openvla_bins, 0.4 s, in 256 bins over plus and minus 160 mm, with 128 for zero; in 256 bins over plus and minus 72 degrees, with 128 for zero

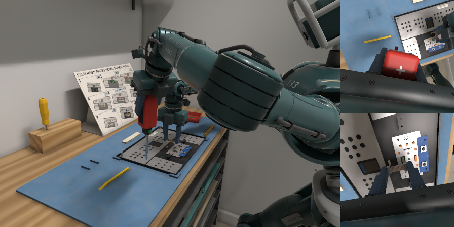R 5 100 939, -5 94 33, 90 18 -39, 40. L -69 -13 685, -29 73 63, 82 -15 55, 42. Base. Camera 458, 5 -94 -33

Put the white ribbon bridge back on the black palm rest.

126 136 132 128 129 128 70 128 128 128 128 128 128 74 128 128 128
